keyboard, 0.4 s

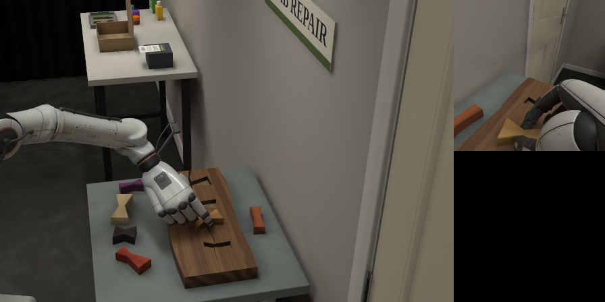R -57 1036 1421, 46 87 18, 39 -2 -92, 0, tips 31 62 175, 32 92 177, 8 57 91, -14 54 83, -30 53 77. Base. Camera 1090, 1 50 86, 100 -1 0

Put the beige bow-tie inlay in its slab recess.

> z9 thumb 13 -35 9 index 2 26 6
